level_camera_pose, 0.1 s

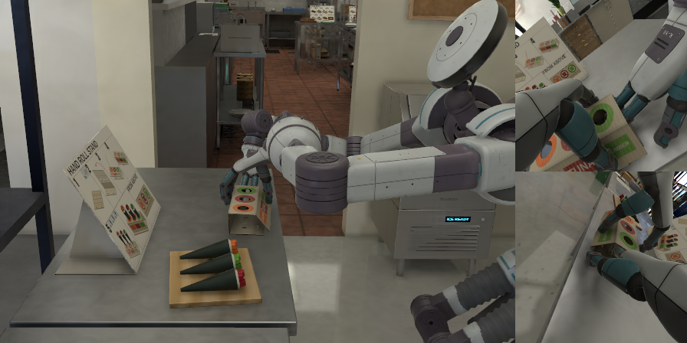R -10 669 1751, -7 99 9, -20 8 -98, 59, tips 89 108 107, 47 180 115, 8 195 119. L -15 615 1602, 1 100 -1, 100 -1 -4, 104, tips 21 3 154, 30 -121 156, 6 -122 155. Base. Camera 660, 1 31 95, 100 -2 0
R497667688493599509480508402059t500500500i500500500m500500500 L496654650501600499600499496104t500500500i500500500m500500500 B500500500

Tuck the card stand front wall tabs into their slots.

R498671689497597523481522404044i500502497m500466531 L495654651501600499600499496089t500496501
